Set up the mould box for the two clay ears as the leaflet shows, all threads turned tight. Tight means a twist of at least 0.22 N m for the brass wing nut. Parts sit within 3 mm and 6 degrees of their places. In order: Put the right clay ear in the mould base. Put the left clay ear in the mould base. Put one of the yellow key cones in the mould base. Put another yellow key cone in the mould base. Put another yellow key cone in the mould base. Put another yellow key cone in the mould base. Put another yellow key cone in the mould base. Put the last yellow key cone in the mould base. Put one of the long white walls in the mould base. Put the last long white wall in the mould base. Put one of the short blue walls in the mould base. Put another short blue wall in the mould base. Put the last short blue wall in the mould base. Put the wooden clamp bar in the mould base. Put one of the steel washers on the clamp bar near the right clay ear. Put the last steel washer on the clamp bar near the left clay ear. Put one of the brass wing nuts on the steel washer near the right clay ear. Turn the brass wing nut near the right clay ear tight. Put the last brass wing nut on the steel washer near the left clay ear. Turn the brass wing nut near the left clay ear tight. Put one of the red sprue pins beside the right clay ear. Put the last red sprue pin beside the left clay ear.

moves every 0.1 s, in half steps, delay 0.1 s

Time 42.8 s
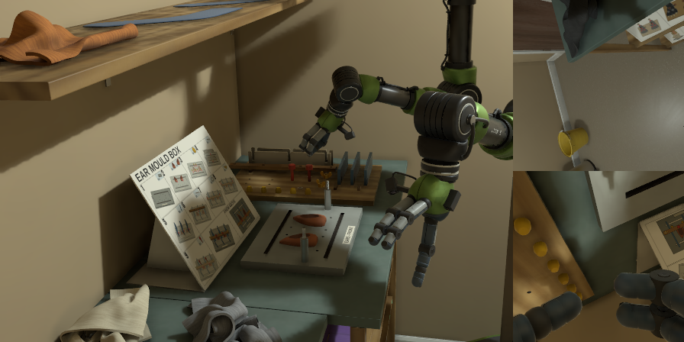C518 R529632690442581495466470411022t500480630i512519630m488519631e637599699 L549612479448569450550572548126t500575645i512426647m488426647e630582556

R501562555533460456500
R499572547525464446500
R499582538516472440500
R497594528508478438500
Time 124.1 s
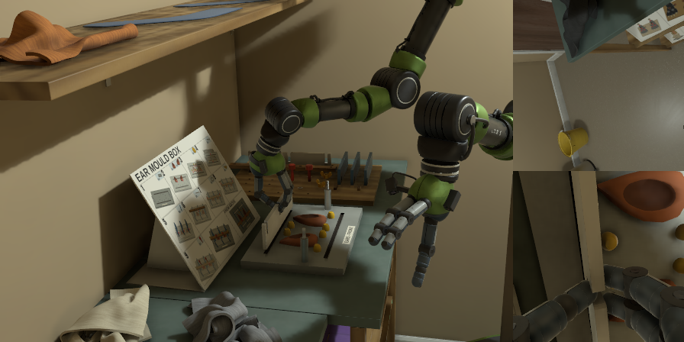C518 R505648634520598495594480473001t500490644i512508646m488508646e588584673 L549612479448569450550572548126t500575645i512426647m488426647e630582556

R502506500504498501500
R500508502
R500510502
R500508500
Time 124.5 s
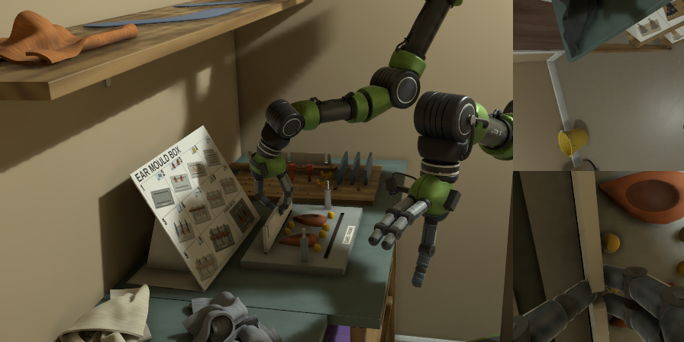C518 R505650634520598497594480473001t500490644i512508646m488508646e587584673 L549612479448569450550572548126t500575645i512426647m488426647e630582556

R500504498
R501502496498500500500
R502504498
R502506500496500501500
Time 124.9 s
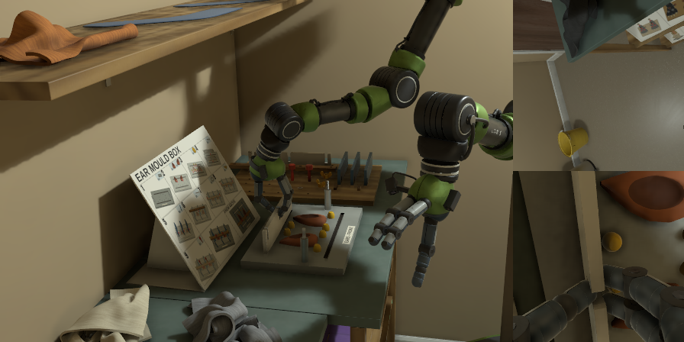C518 R505651633520598497594480473001t500490644i512508646m488508646e587583672 L549612479448569450550572548126t500575645i512426647m488426647e630582556

R502508502
R502506502496500501500
R502504502
R502502502
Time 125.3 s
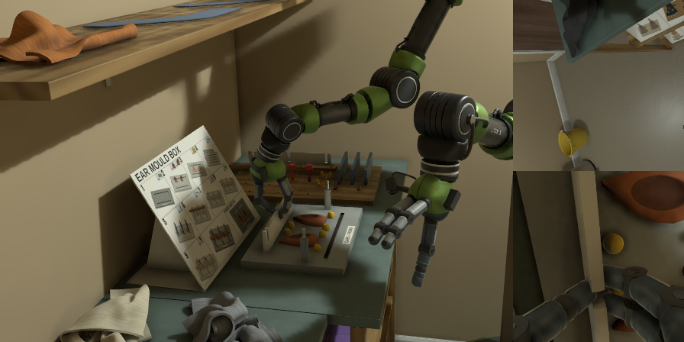C518 R505652634519598495594480474001t500490644i512508647m488508646e587583673 L549612479448569450550572548126t500575645i512426647m488426647e630582556

hold
hold
R502498502
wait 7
Rt500521489i500480489m500481490
Rt500510496i500491496m500491496
Rt500499500i500501500m500501500
Rt500498500i500502500m500502500
Rt500497500i500502500m500503500
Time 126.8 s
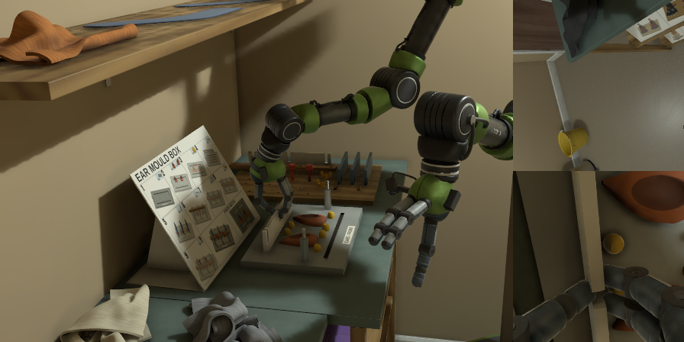C518 R505652634519598495594480474003t500489645i512509647m488509647e587584673 L549612479448569450550572548126t500575645i512426647m488426647e630582556

Rt500497500i500503500m500503500
Rt500494500i500507500m500506500
Ri500506500
Rt500498501i500504500
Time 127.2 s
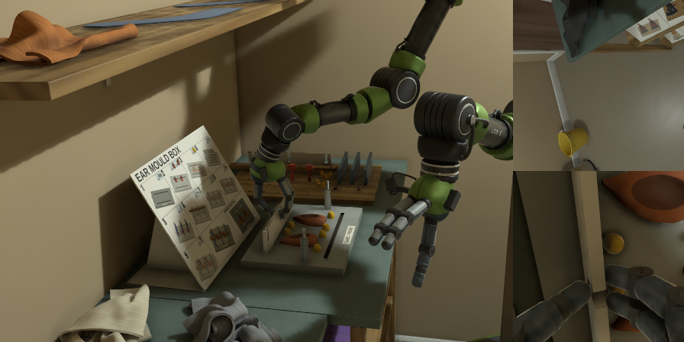C518 R505652634519598495594480474009t500486645i512512647m488512647e587584673 L549612479448569450550572548126t500575645i512426647m488426647e630582556

hold
hold
R502486502
R502468502
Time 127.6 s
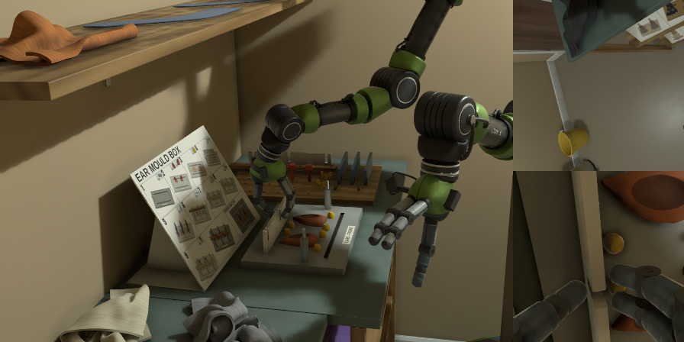C518 R505652634519598495594480474017t500483646i512517647m488517647e587584673 L549612479448569450550572548126t500575645i512426647m488426647e630582556

R504450523500508500500
R506440552500518500500
R511446588500530500500
R515460613498538500500
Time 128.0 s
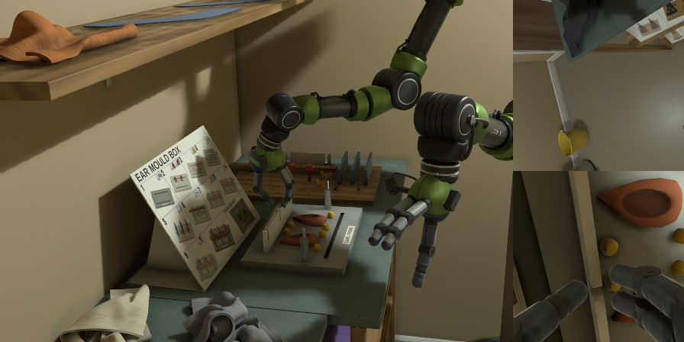C518 R506644638519598494593480468017t500483646i512517647m488517647e589585675 L549612479448569450550572548126t500575645i512426647m488426647e630582556

R518476630500542500500
R516486636500544500500
R516492636500546498500
R516496636500546498500
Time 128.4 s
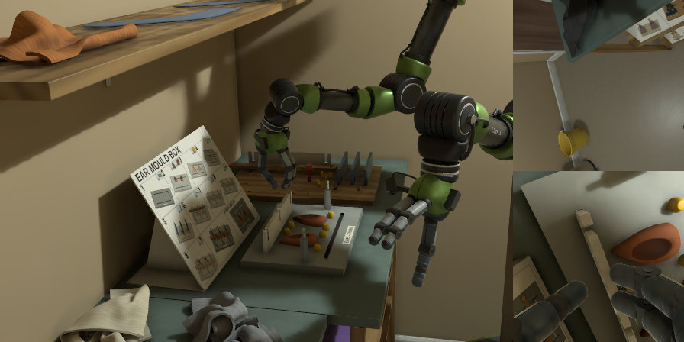C518 R508640659516598489583480447017t500483646i512517647m488517647e595590683 L549612479448569450550572548126t500575645i512426647m488426647e630582556

R516498636500546498500
R518500636500546500500
R516498636500546500500
R518500636502546498500
